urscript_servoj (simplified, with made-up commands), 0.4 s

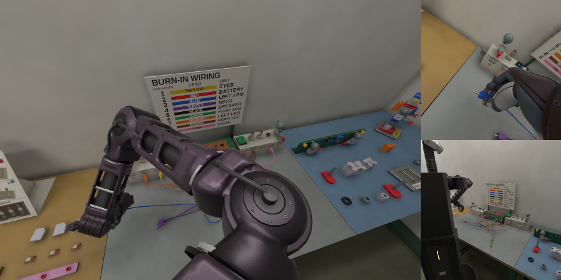R joints 88 15 -134 99 -127 77 -21, 483 -96 111, 9 7 -99, 59 -81 0, 7, tips 12 28 104, 21 47 105, 5 49 105, -9 36 47, -18 35 42. Torso joints 751. Base. Head -60 46. Camera 92 -71 713, 35 -60 -72, -87 -50 0
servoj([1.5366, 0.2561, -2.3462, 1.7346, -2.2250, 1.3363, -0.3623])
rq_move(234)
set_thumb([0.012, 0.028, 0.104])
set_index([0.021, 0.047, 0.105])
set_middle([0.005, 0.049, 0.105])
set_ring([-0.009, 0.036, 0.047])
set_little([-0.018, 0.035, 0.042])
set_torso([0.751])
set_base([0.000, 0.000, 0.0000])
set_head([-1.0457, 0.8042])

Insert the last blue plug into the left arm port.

servoj([1.5093, 0.3324, -2.2135, 1.6016, -1.9570, 1.2920, -0.3845])
rq_move(255)
set_thumb([0.016, 0.041, 0.100])
set_index([0.018, 0.037, 0.101])
set_middle([0.005, 0.046, 0.104])
set_ring([-0.009, 0.035, 0.047])
set_base([0.000, 0.000, -0.0002])
set_head([-1.0438, 0.8047])
